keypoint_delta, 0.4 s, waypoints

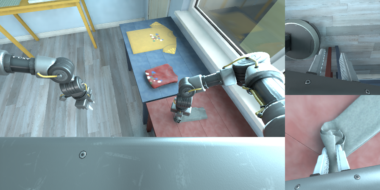R 243 751 259, 13 99 -5, 93 -14 -35, 17. L -301 629 276, 0 100 0, 0 0 100, 34. Base. Head 0 61. Camera 1551, 0 88 48, 100 0 0

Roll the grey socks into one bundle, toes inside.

R515497497483498503467506511 L500500502501501500501501500 B500500500 E500500
